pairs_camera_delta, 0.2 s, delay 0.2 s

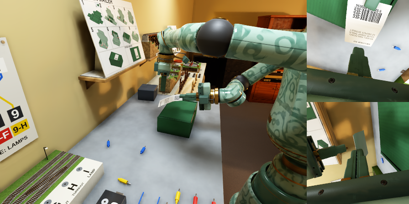R 130 -22 770, -94 2 35, 16 91 38, 0. L 43 -62 771, -7 91 42, -16 40 -90, 0. Base. Camera 465, 1 -91 -42

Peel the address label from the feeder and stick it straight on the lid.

R: position x=+0 y=+0 z=-1 rotation rx=+0.0 ry=+0.1 rz=+0.1 grip=+1 | L: position x=+0 y=+0 z=-1 grip=+1 | base forward=-30 left=+29 turn_left=-10.1
